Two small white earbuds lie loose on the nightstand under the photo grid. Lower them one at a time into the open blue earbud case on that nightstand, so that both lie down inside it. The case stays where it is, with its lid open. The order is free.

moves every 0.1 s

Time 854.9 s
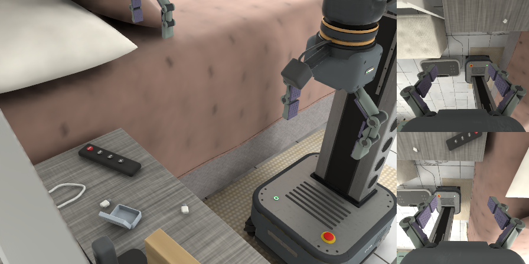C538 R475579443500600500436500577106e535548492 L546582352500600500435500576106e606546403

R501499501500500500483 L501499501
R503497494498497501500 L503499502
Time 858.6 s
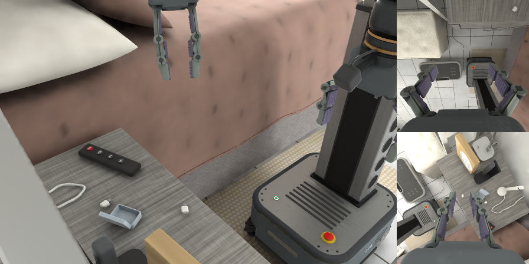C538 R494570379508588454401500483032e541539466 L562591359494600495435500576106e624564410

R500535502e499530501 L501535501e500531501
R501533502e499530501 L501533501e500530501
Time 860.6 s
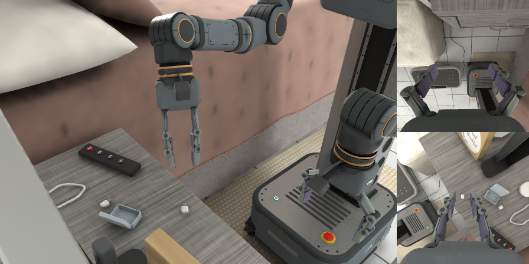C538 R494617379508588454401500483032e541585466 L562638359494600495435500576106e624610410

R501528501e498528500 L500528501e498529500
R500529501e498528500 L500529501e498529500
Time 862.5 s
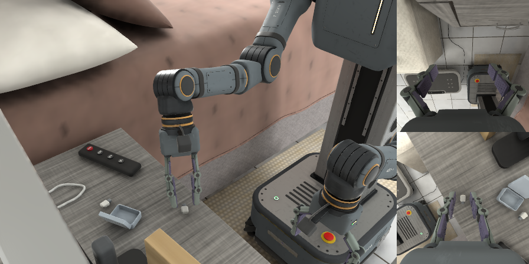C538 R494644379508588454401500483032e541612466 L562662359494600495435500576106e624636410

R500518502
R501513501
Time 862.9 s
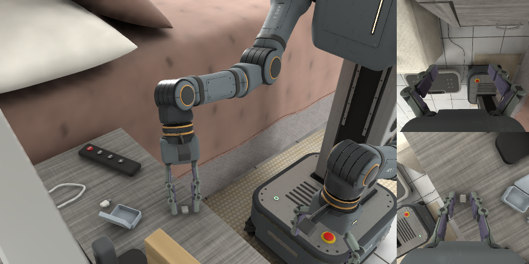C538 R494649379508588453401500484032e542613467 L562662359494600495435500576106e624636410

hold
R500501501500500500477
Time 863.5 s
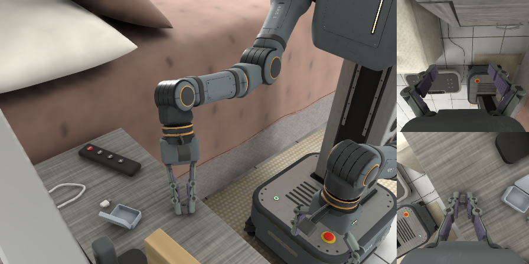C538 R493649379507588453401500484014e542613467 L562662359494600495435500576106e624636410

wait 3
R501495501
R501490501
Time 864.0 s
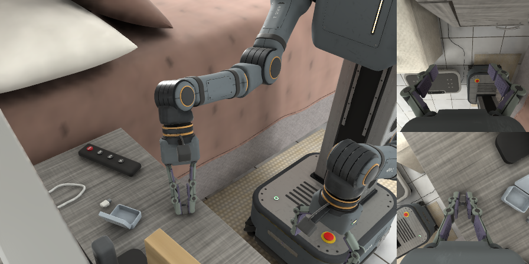C538 R493649379507588453401500484014e542613467 L562662359494600495435500576106e624636410

R501484501
R499481501500500501500
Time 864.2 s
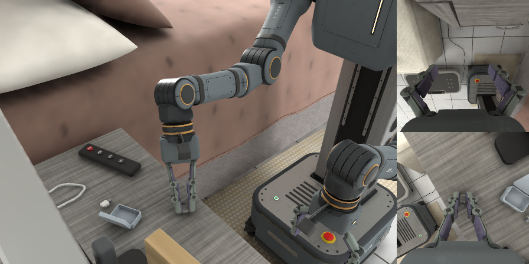C538 R493648379508588453401500484014e542613467 L562662359494600495435500576106e624636410

R489482500499505504500
R475485498497511509500
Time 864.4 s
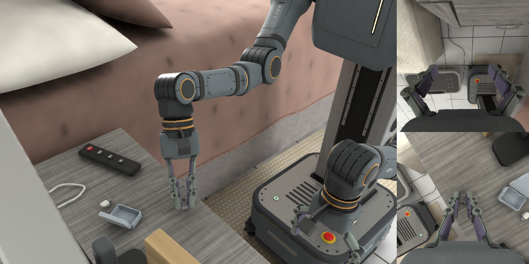C538 R493645379506588453401499485014e541612466 L562662359494600495435500576106e624636410

R459489495495519514500
R446491494494525519500
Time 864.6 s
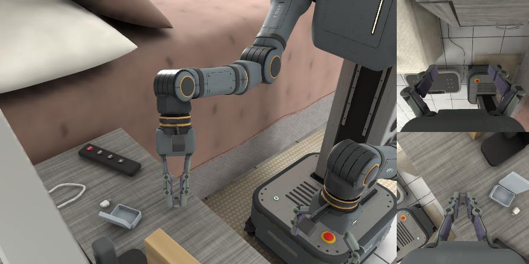C538 R488643379498587451401493493014e541612466 L562662359494600495435500576106e624636410

R439492493493528522500
R436492492493529524500
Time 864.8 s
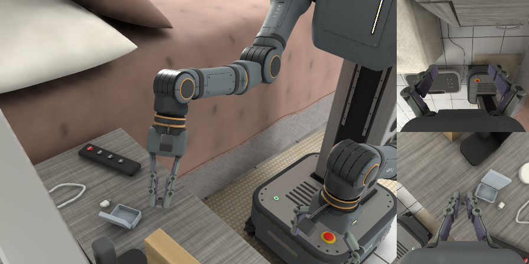C538 R479642377482585450402483507014e541612466 L562662359494600495435500576106e624636410

R442493493493527522500
R451494494494523519500
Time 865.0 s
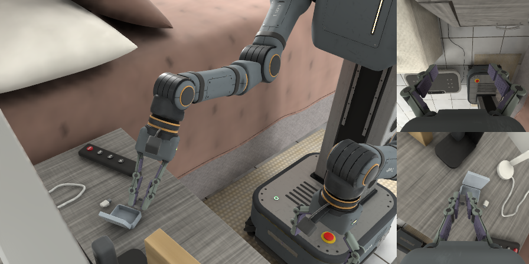C538 R469641376465580452407472522014e541610465 L562662359494600495435500576106e624636410

R468495496495516514500
R483497499
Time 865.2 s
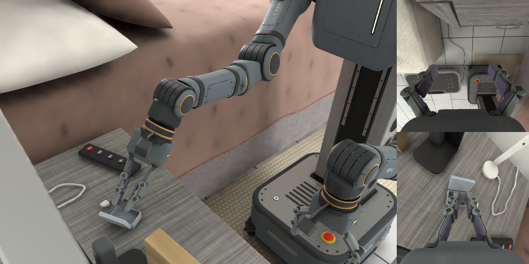C538 R462641375453575454412465533014e540609464 L562662359494600495435500576106e624636410

hold
hold
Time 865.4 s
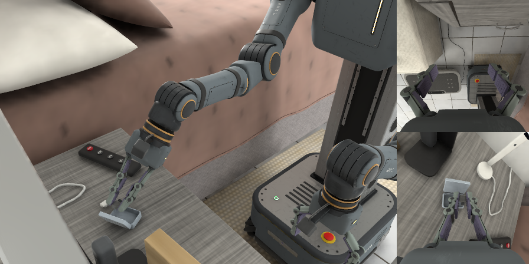C538 R461640375449573454414463536014e540609464 L562662359494600495435500576106e624636410

hold
R500499501
R500500501
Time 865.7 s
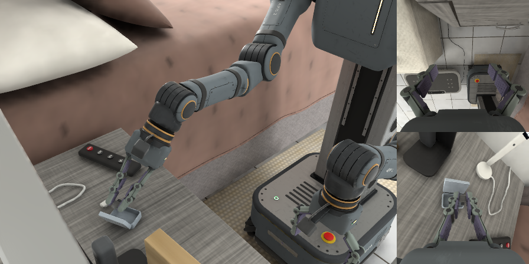C538 R461641375449573454415463536014e540609464 L562662359494600495435500576106e624636410

R499504501
R499509501
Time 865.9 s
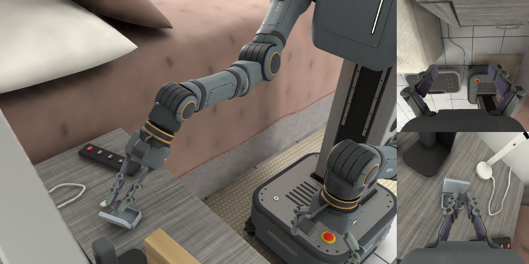C538 R461641375449573454415463536014e540609464 L562662359494600495435500576106e624636410

R499512500501500500500
R499512500
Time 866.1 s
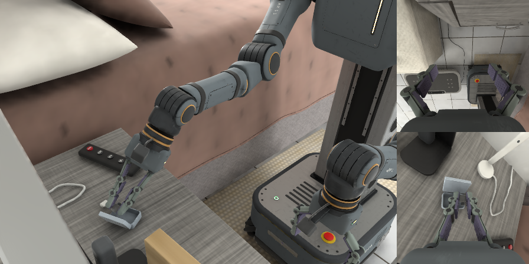C538 R460643374449573455415462536014e540609464 L562662359494600495435500576106e624636410

R500510500
R500507501
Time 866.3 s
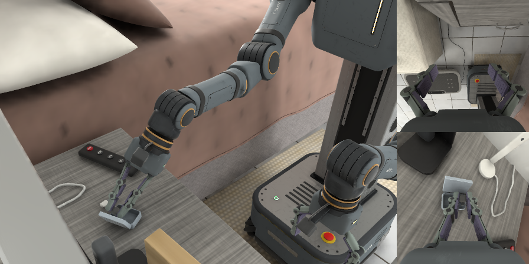C538 R460645374449573455415462536014e540608464 L562662359494600495435500576106e624636410

R501505502
R500503502500500500510
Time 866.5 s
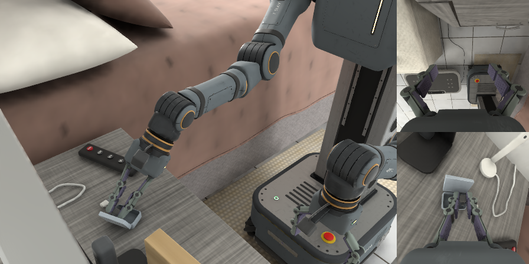C538 R460646374449573455415462536014e540608464 L562662359494600495435500576106e624636410

R501501501500500500505
hold
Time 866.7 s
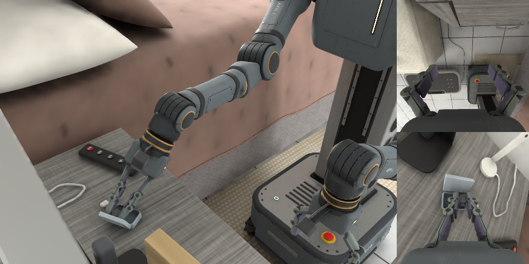C538 R460646374449573455415462536019e539608464 L562662359494600495435500576106e624636410

hold
hold
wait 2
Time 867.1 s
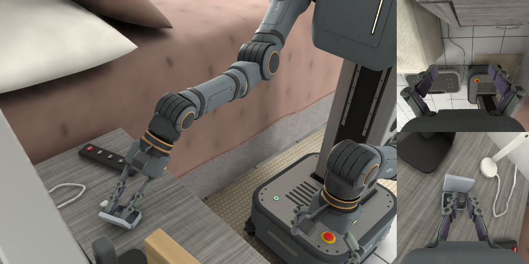C538 R460646374449573455415462536019e539608464 L562662359494600495435500576106e624636410

R500493502
R500488502
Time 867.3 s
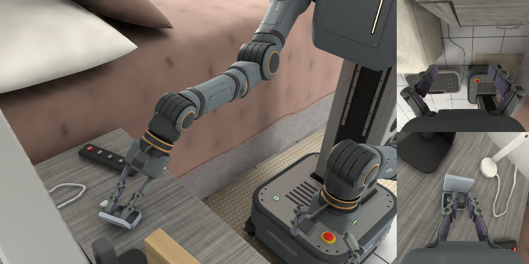C538 R460646374449573455415462536019e540608464 L562662359494600495435500576106e624636410

R500483502
R500482502499500499504
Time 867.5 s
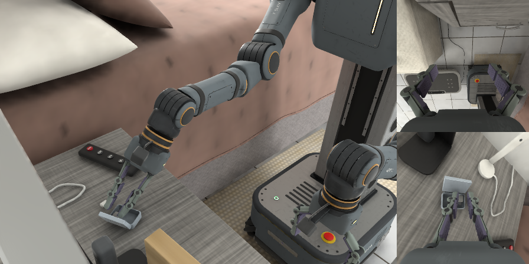C538 R460643374449573455415462536019e540608464 L562662359494600495435500576106e624636410

R495485506496504495500
R489489511492509490508
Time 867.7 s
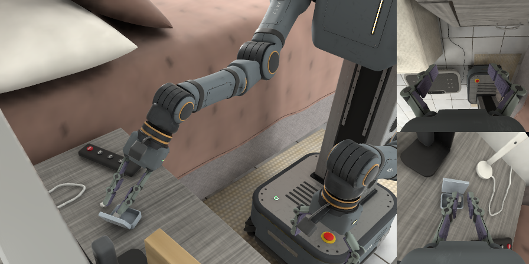C538 R459641375450573455414465538024e539608464 L562662359494600495435500576106e624636410

R482495518488515483500
R477498522485518480500
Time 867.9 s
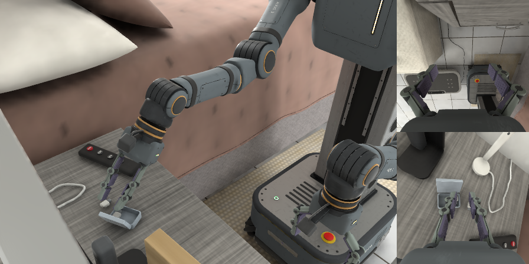C538 R457641377452575454415475547027e537608465 L562662359494600495435500576106e624636410

R476500523484519479500
R479500521486517481500
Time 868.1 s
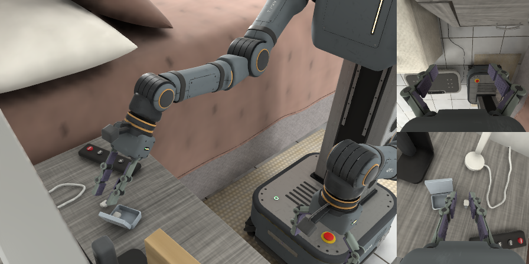C538 R453641381456576452418489557027e533607467 L562662359494600495435500576106e624636410

R486500515490512487500
hold
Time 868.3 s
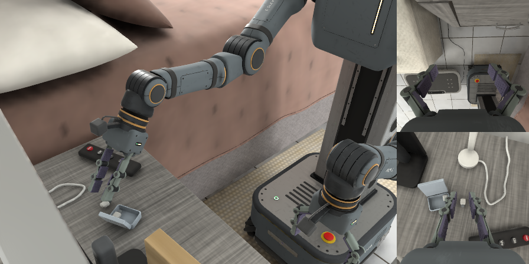C538 R450641383459577451422498563027e530607469 L562662359494600495435500576106e624636410

hold
hold
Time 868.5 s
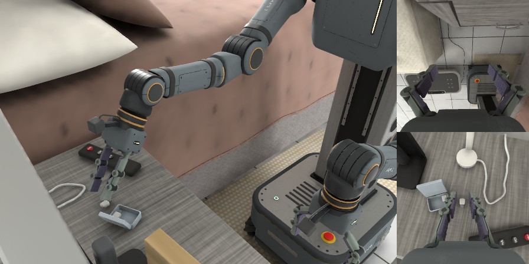C538 R450641383459577450423500563027e530607470 L562662359494600495435500576106e624636410

hold
R501506502
R501512502
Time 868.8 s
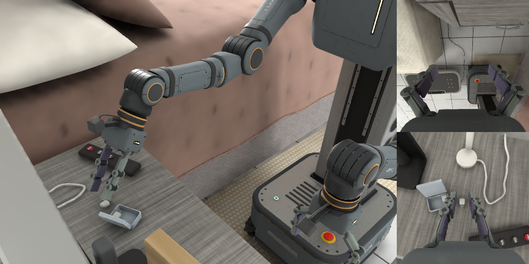C538 R450641383459577450423500564027e530607470 L562662359494600495435500576106e624636410

R501518503500500499500
R501518502
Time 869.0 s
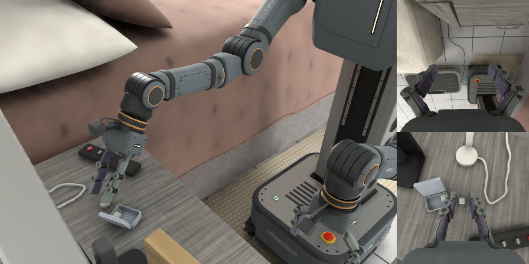C538 R450644384459577450423500564027e530607470 L562662359494600495435500576106e624636410

R502516502
R501512502
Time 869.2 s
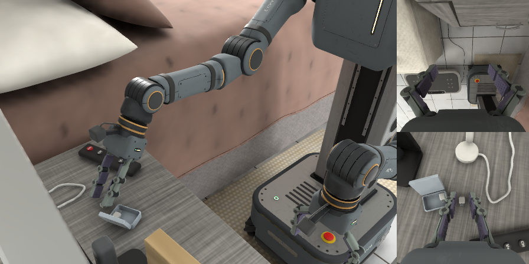C538 R450647384460577450423500564027e530607470 L562662359494600495435500576106e624636410

hold
R501503501
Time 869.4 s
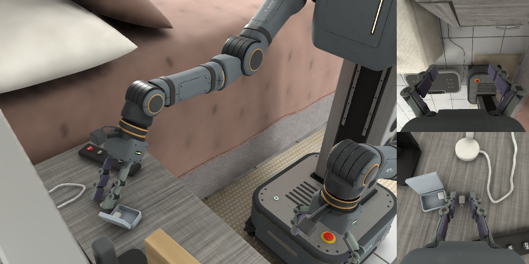C538 R450649384460577450423500564027e530608471 L562662359494600495435500576106e624636410

R501500501
R501499501500500500482
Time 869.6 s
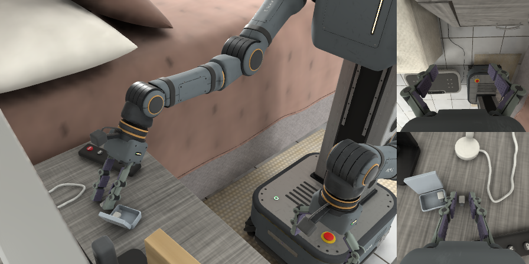C538 R450649384460577450423501564027e530608471 L562662359494600495435500576106e624636410

hold
hold
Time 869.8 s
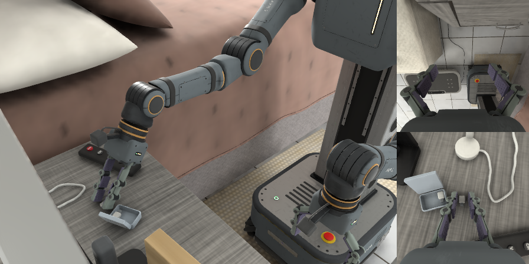C538 R450649384460577451423500564019e530608471 L562662359494600495435500576106e624636410

hold
hold
hold
R501499501500500500495
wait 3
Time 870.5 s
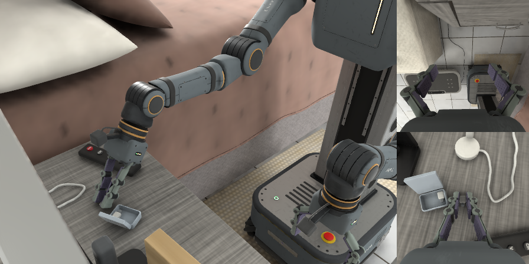C538 R450649384460577451423500564014e530608471 L562662359494600495435500576106e624636410

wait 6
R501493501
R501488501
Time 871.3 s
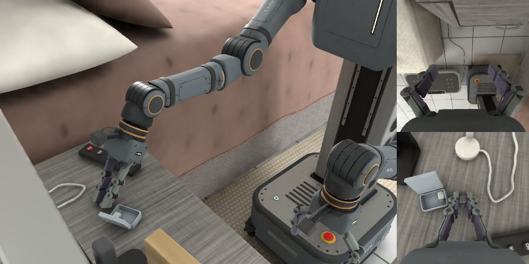C538 R450648384460577451423500564014e530608471 L562662359494600495435500576106e624636410

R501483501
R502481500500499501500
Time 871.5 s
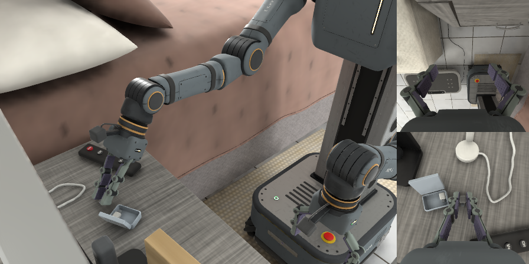C538 R450646384460577451423500564014e530607470 L562662359494600495435500576106e624636410

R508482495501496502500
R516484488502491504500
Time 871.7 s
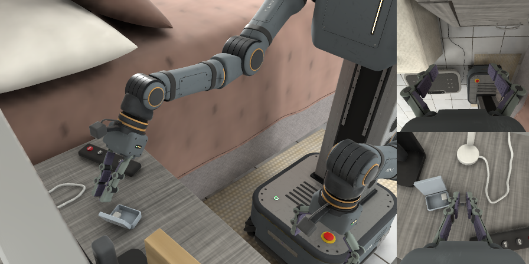C538 R451643383460577450422499562015e530607470 L562662359494600495435500576106e624636410

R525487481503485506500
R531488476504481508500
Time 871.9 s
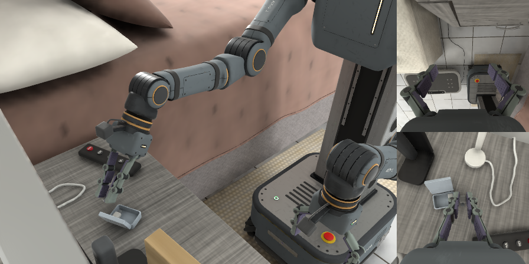C538 R455641380461576448417496556015e532607469 L562662359494600495435500576106e624636410

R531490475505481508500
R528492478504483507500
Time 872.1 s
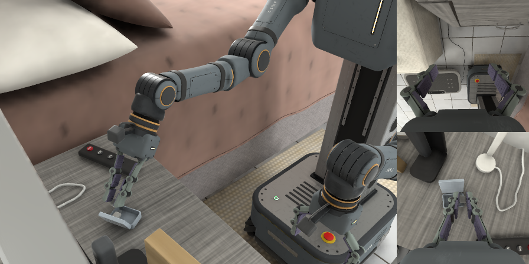C538 R460640376463576447412490546015e534608467 L562662359494600495435500576106e624636410

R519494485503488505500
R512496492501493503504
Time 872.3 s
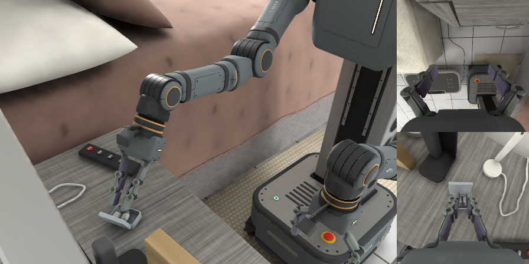C538 R463639373465576446409487540012e535607466 L562662359494600495435500576106e624636410

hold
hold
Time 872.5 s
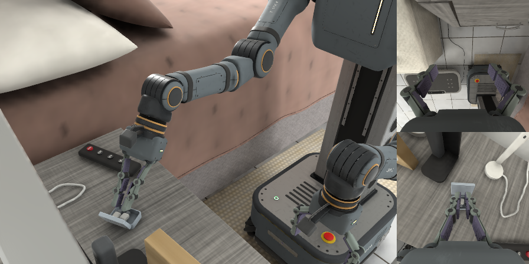C538 R463639373465576445409486539009e536607466 L562662359494600495435500576106e624636410

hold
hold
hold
